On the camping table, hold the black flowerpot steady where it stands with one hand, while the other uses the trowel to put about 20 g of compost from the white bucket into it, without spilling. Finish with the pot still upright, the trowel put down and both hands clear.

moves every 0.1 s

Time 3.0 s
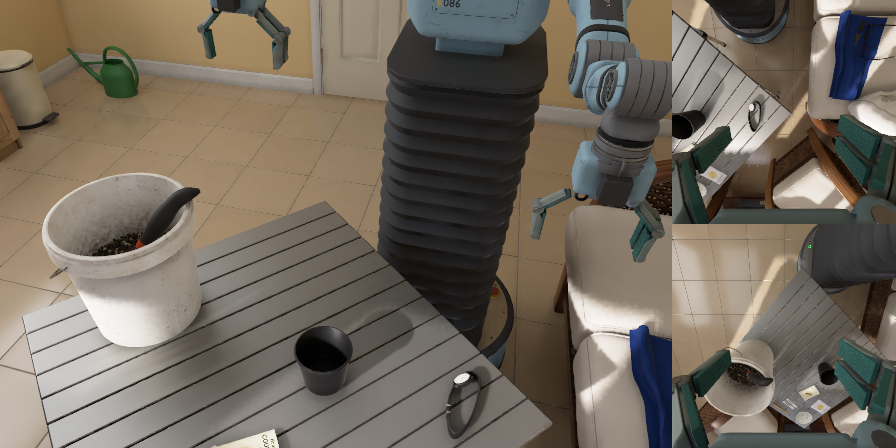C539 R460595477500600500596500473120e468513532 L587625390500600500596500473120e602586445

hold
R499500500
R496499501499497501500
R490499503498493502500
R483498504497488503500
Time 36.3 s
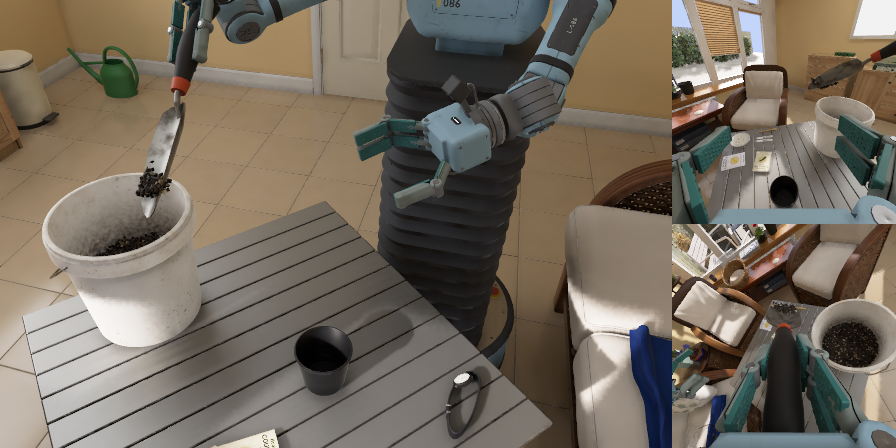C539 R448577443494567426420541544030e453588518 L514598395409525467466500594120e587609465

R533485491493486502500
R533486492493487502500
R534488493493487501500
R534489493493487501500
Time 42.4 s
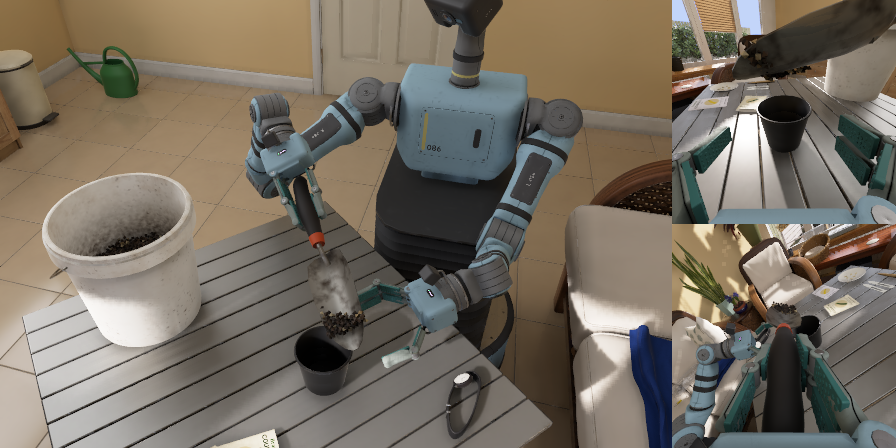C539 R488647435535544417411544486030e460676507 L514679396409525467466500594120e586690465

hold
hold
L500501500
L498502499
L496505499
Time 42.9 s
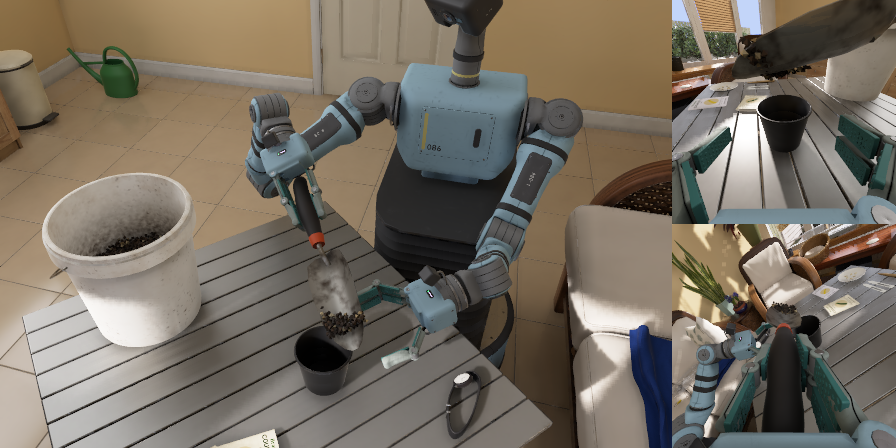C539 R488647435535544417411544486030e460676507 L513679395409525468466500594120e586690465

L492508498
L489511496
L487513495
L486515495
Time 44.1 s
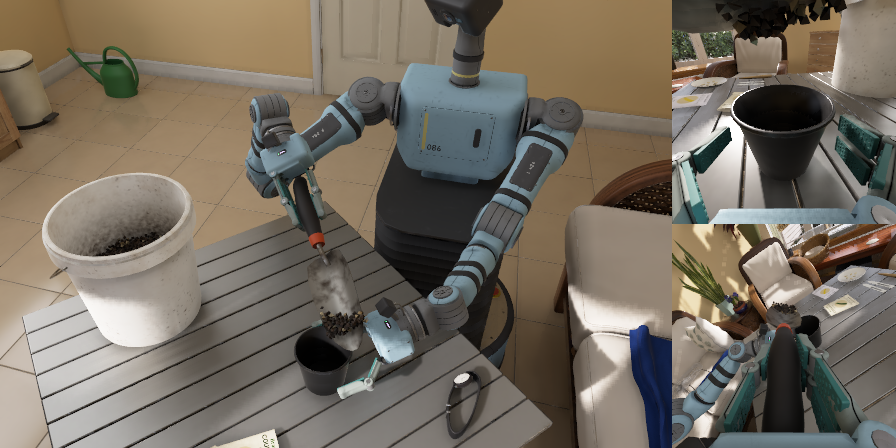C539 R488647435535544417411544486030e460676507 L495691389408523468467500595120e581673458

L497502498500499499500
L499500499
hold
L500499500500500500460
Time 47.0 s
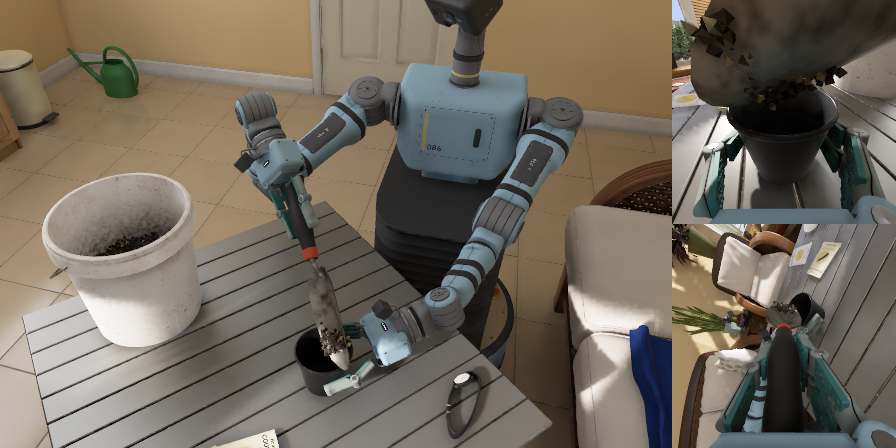C539 R486648430540556427444577528030e466671496 L494692389409524468467500594084e580670457

R498495495507508488500
R497495495507508488500
R497494495507508489500
R497494496506509489500
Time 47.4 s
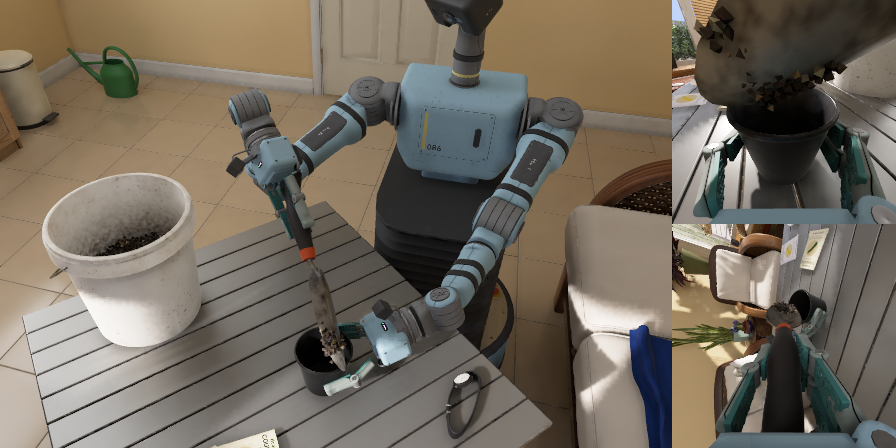C539 R485646428542556429461582542030e467668494 L494692389408524468467500594084e580670457

R497494496506509489500
R497495496505509489500
R497496496505509489500
R497496497505509488500
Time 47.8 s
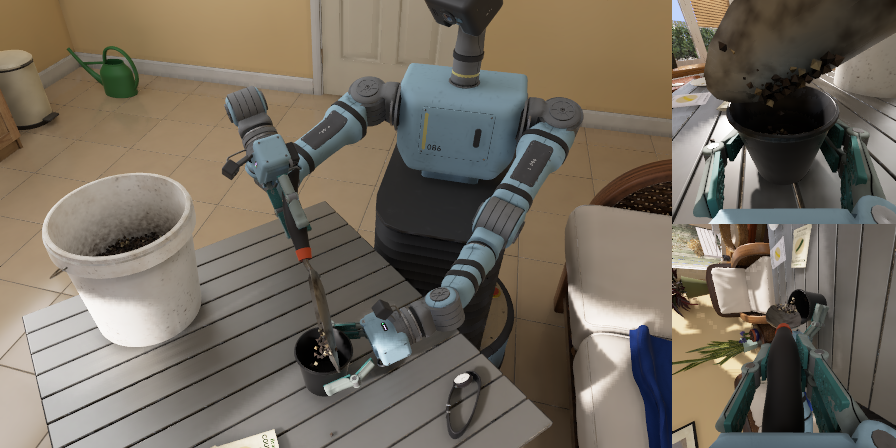C539 R484644426541556428478583552030e468666492 L494692389408524468467500594084e580670457

R497496497505509488500
R496497498504509488500
R496498498504510488500
R496498498505509488500
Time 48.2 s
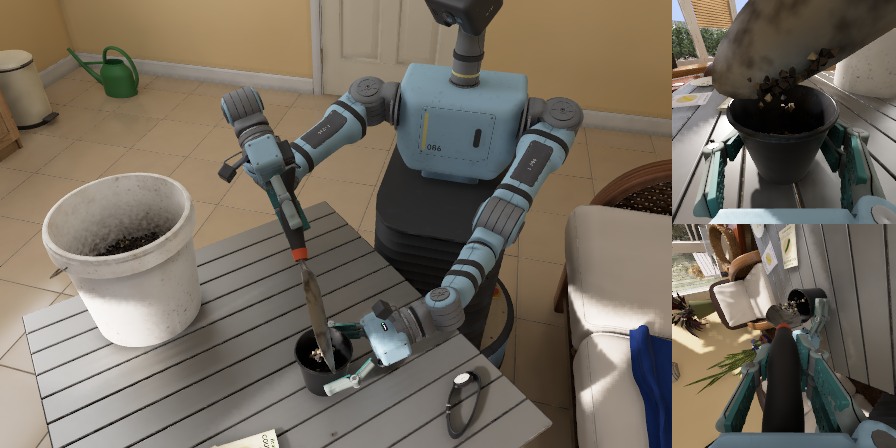C539 R482643425541554427502580560030e467665493 L494692389409524468467500594084e580670457

R497497498505509489500
R497497498504509489500
R497497498504510489500
R497498499504508489500
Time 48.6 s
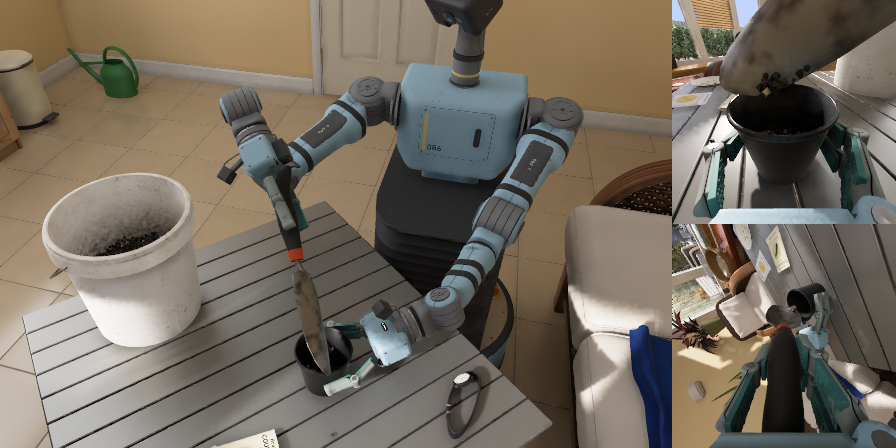C539 R481642424540553425520575564030e467665493 L494692389409524468467500594084e580670457

R498498499503507491500
R498498499502506493500
R499499499502504495500
R499499500
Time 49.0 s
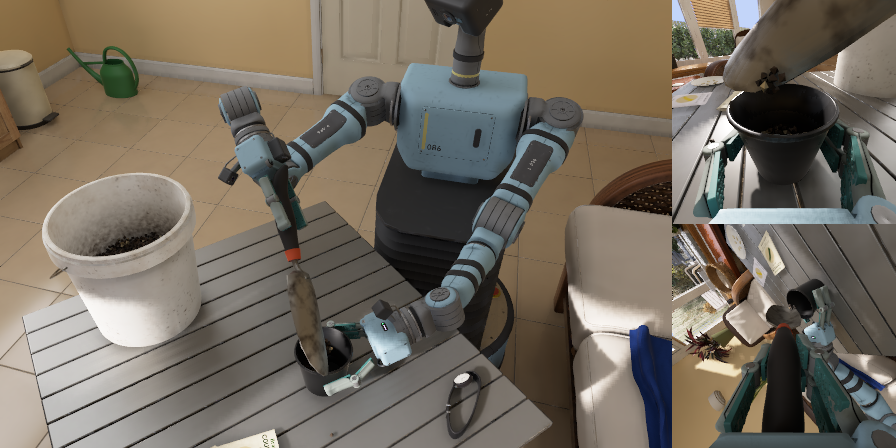C539 R479642423539552424536568564030e466665493 L494692389409524468467500594084e580670457

hold
hold
hold
hold
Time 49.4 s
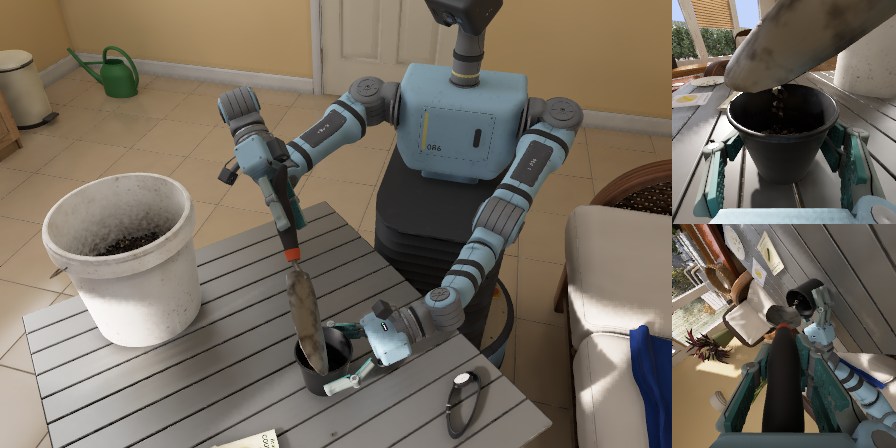C539 R479641423540552424536567565030e466665493 L494692389409524468467500594084e580670457

hold
hold
hold
hold
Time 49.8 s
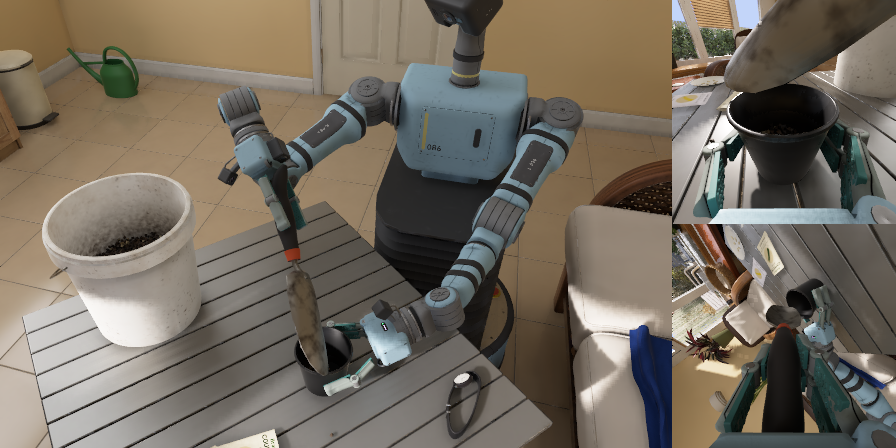C539 R479641423540552424536567565030e466665493 L494692389409524468467500594084e580670457

hold
hold
R500499501499500502500
R499498503497499505500
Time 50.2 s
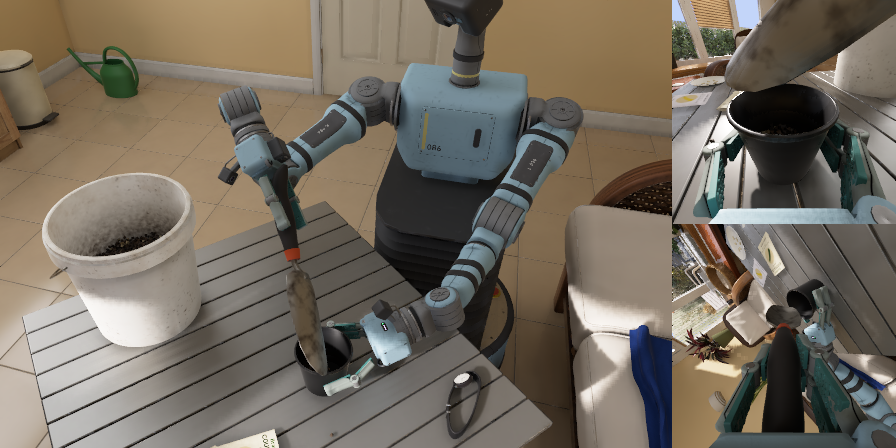C539 R479641424539552424535569564030e466665493 L494692389409524468467500594084e580670457

R498498506495498509500
R497497507493496512500
R496497508492496514500
R496498508491496516500
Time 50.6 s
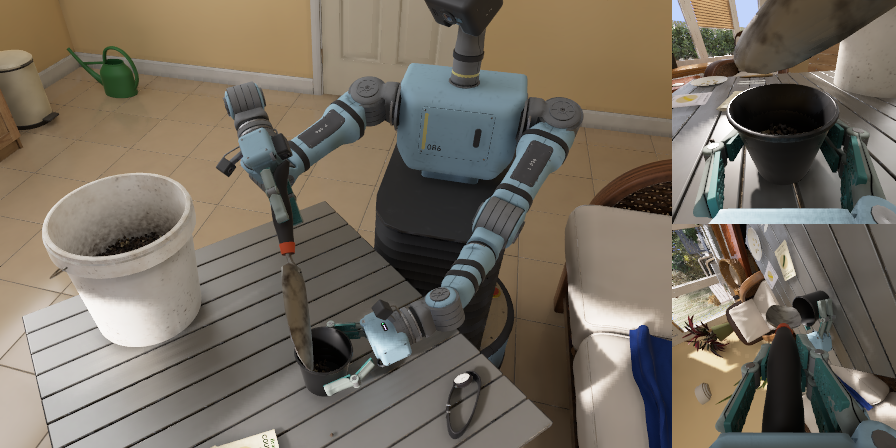C539 R478640427533550420519580557030e464666496 L494692389408524468467500594084e580670457

R497501508491496517500
R497503508492496517500
R496505508493496518500
R496507507494496518500 L500500500500500500535
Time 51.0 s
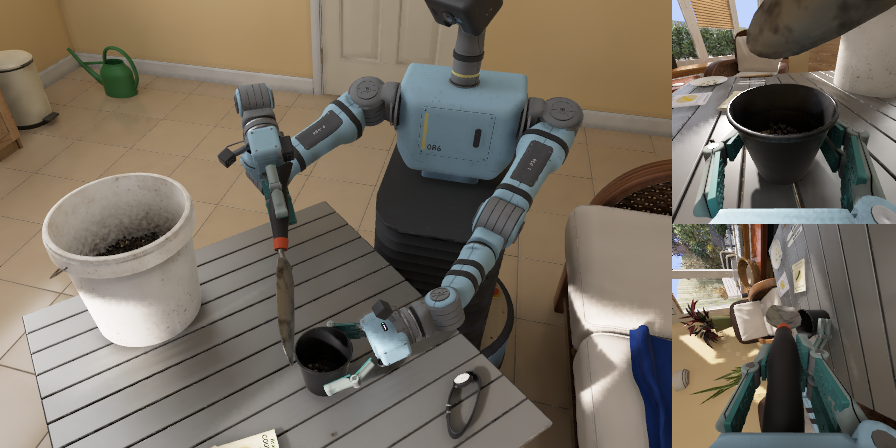C539 R476642430525547415495588547030e462670501 L494692389408524468467500594084e580670457

R495510507494496519500
R495513506494497519500
R495514506495497519500
R495515506496497518500
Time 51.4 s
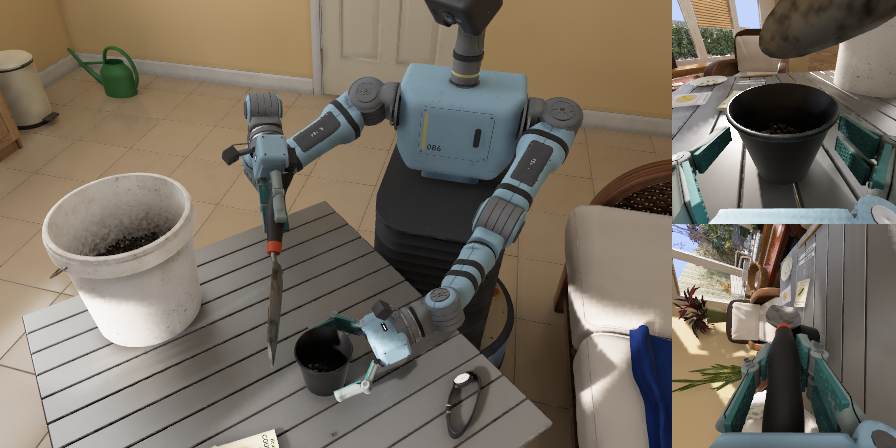C539 R474647432517546413472587540030e459674508 L494692389408524468467500594120e580670456

R495517506496497519500
R494519505496497519500 L501499501
R494520505497497519500 L503497502
R493520505498497519500 L508496503
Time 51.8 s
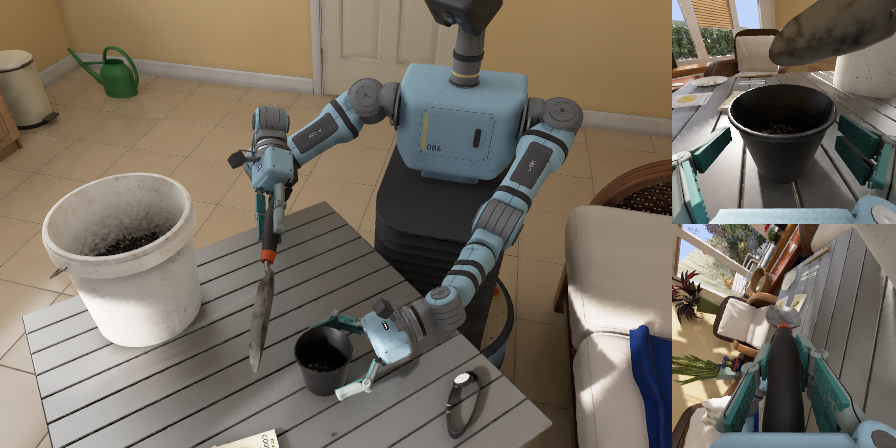C539 R471656434507543410445577533030e457679518 L495691389409524468467500594120e580672457

R493520504498497519500 L515494505
R493520504498497520500 L521492507
R493521504498497519500 L524489508
R493521504498497520500 L525486509
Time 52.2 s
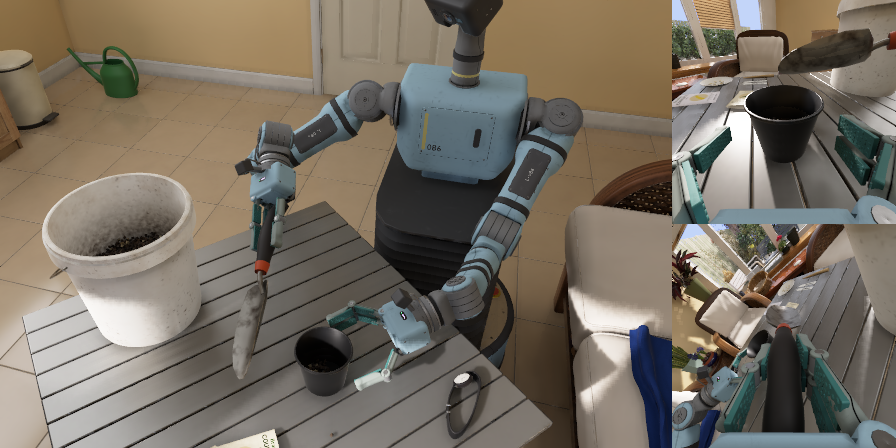C539 R468664435499540409424560527030e456683528 L504688392409525467466500594120e583684463

R493521503498497520500 L523482508
R492521503498497520500 L520479507
R492521503498497519500 L518476506
R492521503499498519500 L516475506
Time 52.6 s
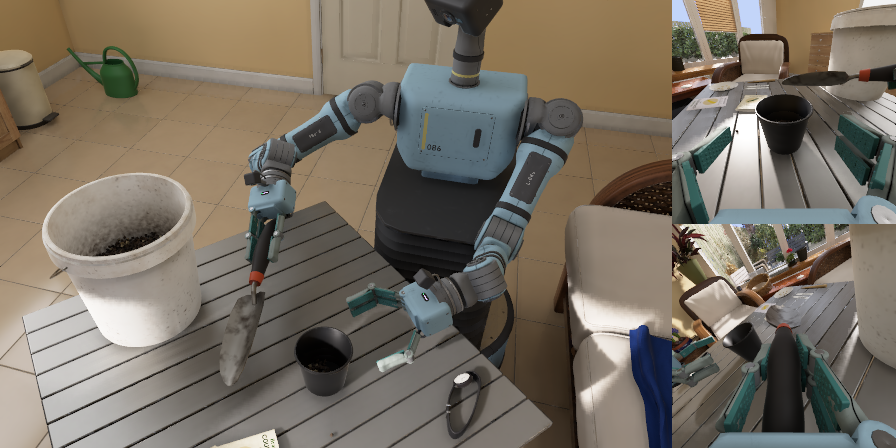C539 R465673436492536407410537522030e456685537 L512679395409525467466500594120e586689465

R492521503499498520500 L516474506
R492521503499498520500 L517474506
R492521503499498518500 L516475506
R493521502499498516500 L514477505
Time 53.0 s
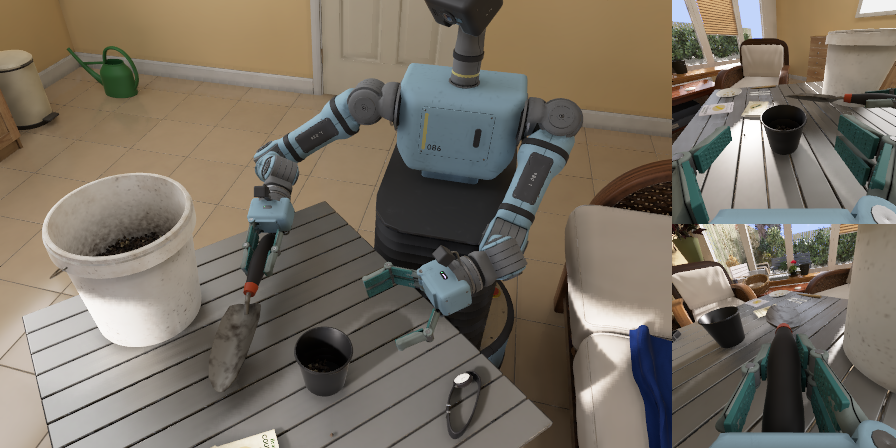C539 R462682437486531406402512518030e459689544 L519669397409525467466500594120e588689463

R495520501499499513500 L510482504
R496519501500500509500 L507487502
R498516501500500504500 L504493501
R499516500500500502500
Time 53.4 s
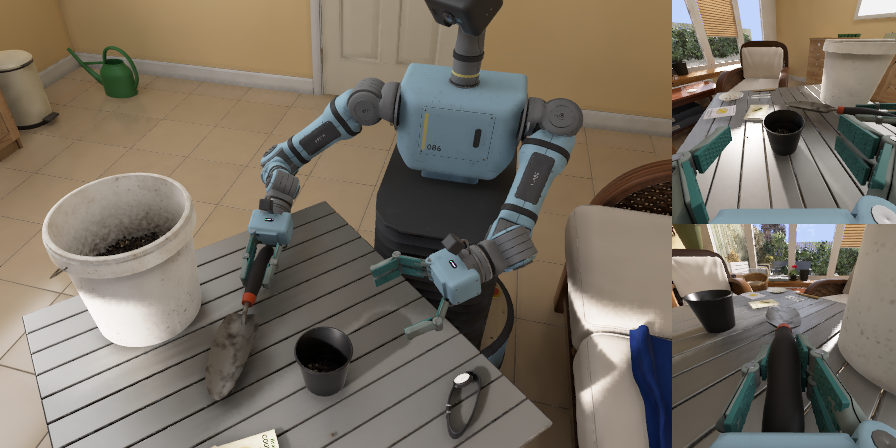C539 R460689437484528405401501517030e462693548 L522665398409525467466500594120e589688462

R500515500
R500514500
R500510501
R501506501
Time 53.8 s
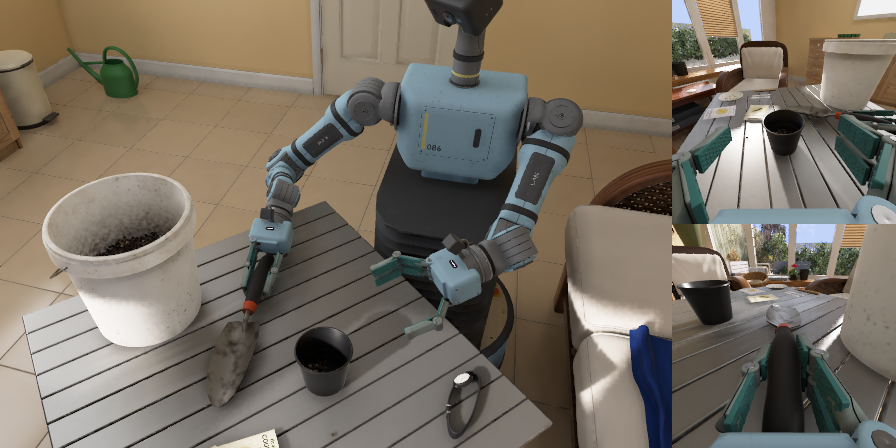C539 R460695437483528405402500517030e465697549 L522665398409524467466500594120e589688461

R501503501
hold
hold
hold
R500500500500500500530
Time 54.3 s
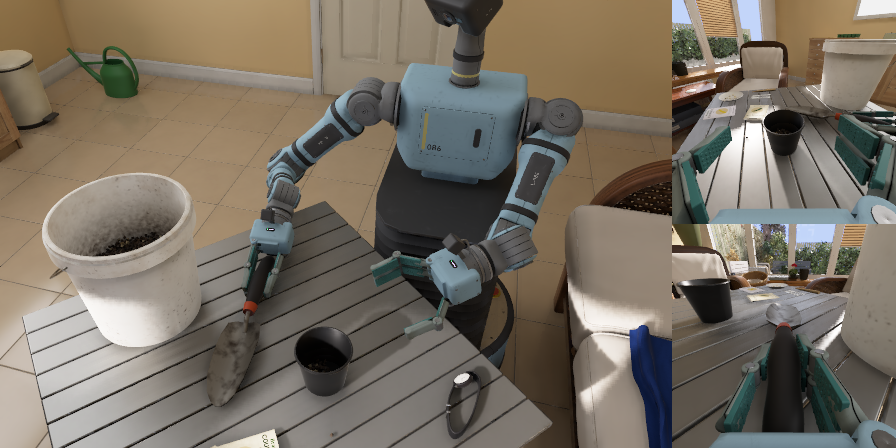C539 R460695437483528405402500517030e466697549 L522665398409524467466500594120e589688461

hold
hold
hold
hold
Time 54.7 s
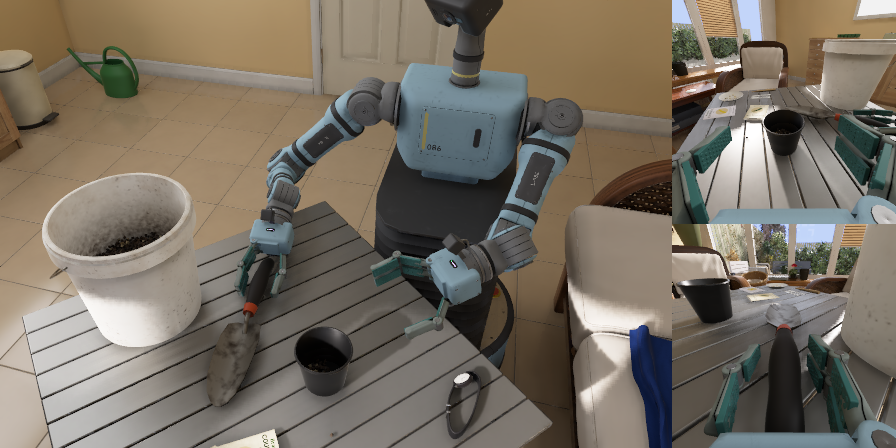C539 R460695437483528405402500517060e466697549 L522665398409524467466500594120e589688462

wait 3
R500498500
R500495501
R501491502
R501487503
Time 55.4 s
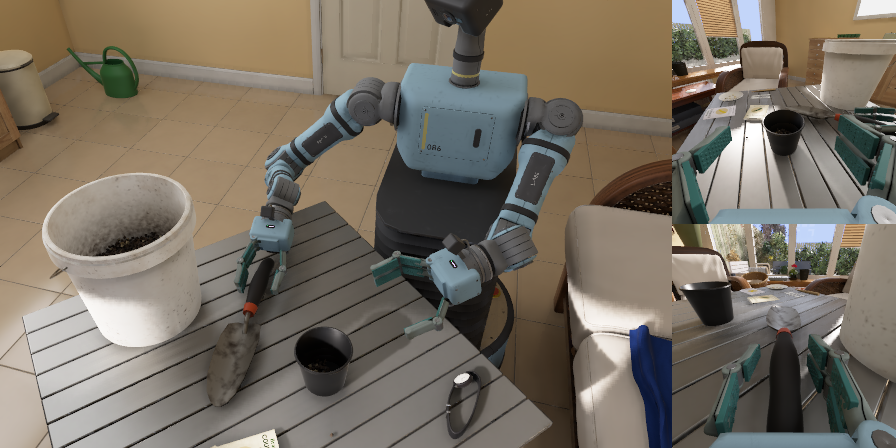C539 R460693438483528405402500517060e465696549 L522665398409524467467500594120e589688462

R501483503500500500540
R502478504500500500540
R503474504500500500540
R504469504500500500540
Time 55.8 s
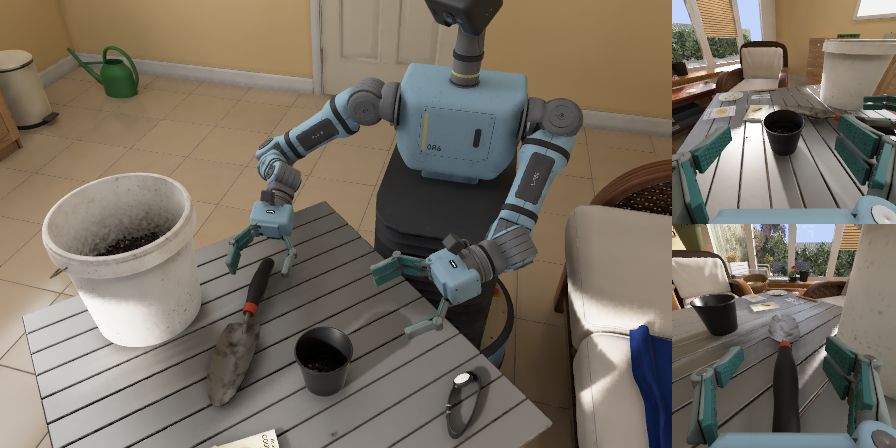C539 R461683440483528405402500518100e459689549 L522665398409524467467500594120e589688462

R505466503500500500523
R505465502
R505466502
R504468502
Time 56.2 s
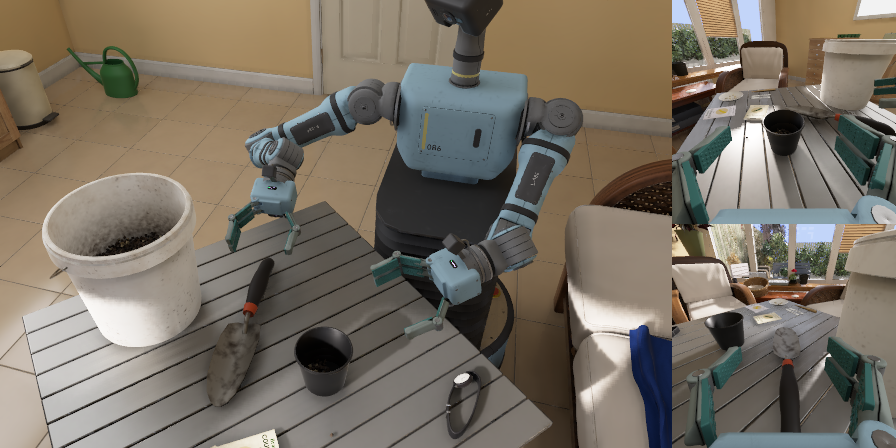C539 R463671441483528406402500518101e454681546 L522665398409524467466500594120e589688462

R503475502
R503481501
R502489501
R501495500
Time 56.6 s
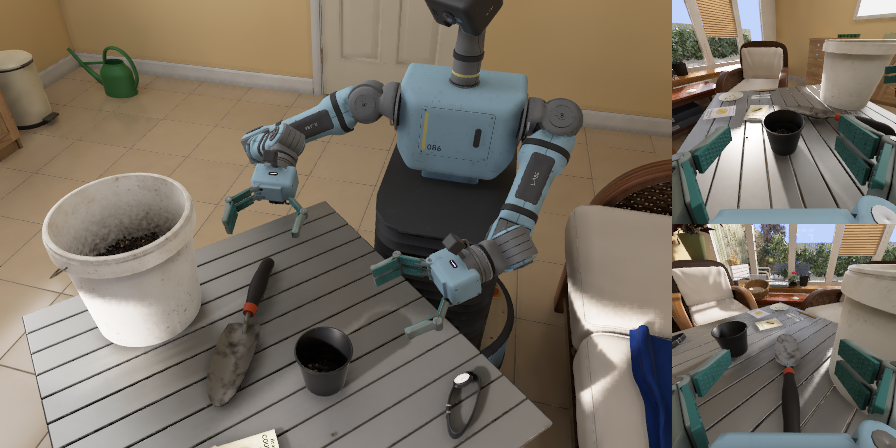C539 R464663442483528406402500518120e452677543 L522665398409524467466500594120e589688462

hold
hold
hold
hold
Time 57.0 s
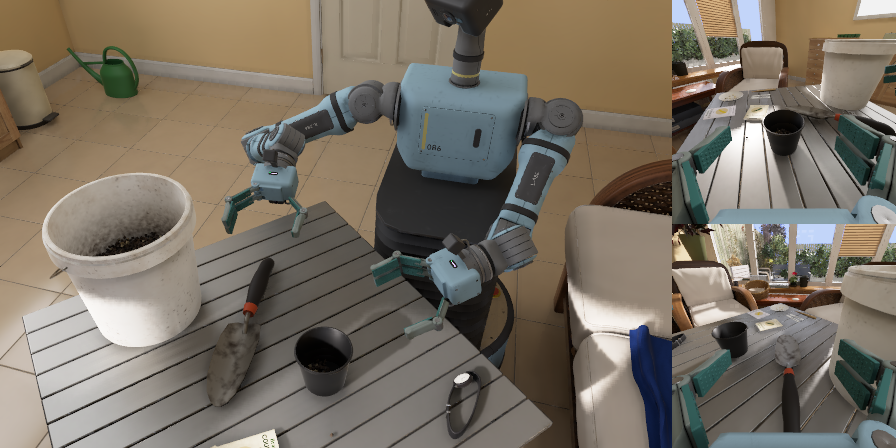C539 R464663441483528405402500518120e452677543 L522665398409524467466500594120e589688462

hold
hold
hold
hold
